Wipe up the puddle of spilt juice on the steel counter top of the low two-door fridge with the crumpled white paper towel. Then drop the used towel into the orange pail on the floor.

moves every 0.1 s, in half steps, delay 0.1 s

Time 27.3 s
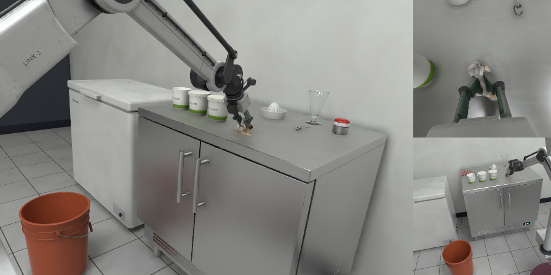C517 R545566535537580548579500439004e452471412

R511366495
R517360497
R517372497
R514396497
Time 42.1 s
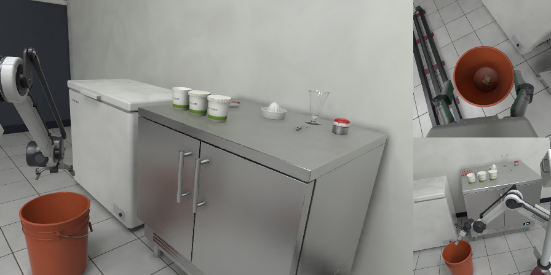C517 R341652564475581553590500543126e377526438

hold
hold
hold
hold
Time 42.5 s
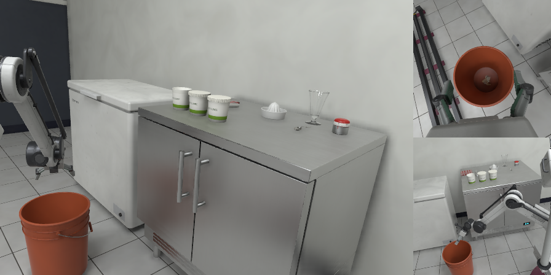C517 R341652564475581553590500543126e377526438

hold
hold
hold
hold
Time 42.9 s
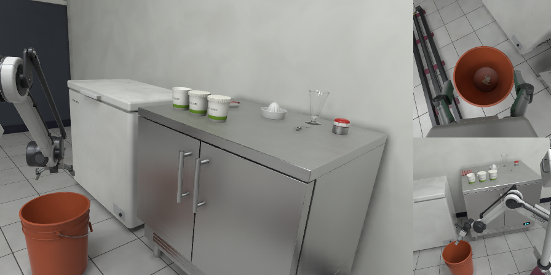C517 R341652564475581553590500543126e377526438

done
